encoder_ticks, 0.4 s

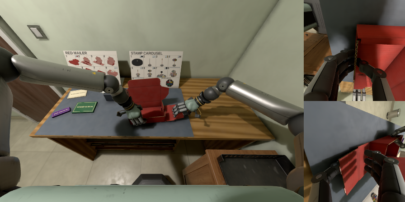R joints 67 56 -75 96 -65 20 35, 517 -177 48, -6 64 -77, -5 77 64, 50, tips 0 -35 145, 23 33 146, 0 33 146, -23 33 147. L joints 110 33 -126 116 -41 9 -6, 465 64 59, -1 -34 -94, 100 5 -3, 0, tips 0 10 144, 23 -6 146, 0 -5 147, -23 -5 146. Torso joints 736. Base. Head 0 48. Camera 134 -1 611, 67 0 -75, 0 -100 0
2807,2681,1198,3135,1304,2277,2448,50,0,-35,145,23,33,146,0,33,146,-23,33,147,3296,2420,614,3364,1585,2148,1983,0,0,10,144,23,-6,146,0,-5,147,-23,-5,146,736,0,0,2048,2048,2594

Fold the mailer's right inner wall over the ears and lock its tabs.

2807,2681,1198,3134,1304,2277,2448,50,0,-35,145,23,33,146,0,33,146,-23,33,147,3285,2425,606,3396,1598,2069,1977,0,0,-6,136,23,0,143,0,6,142,-23,2,142,736,0,0,2048,2048,2594
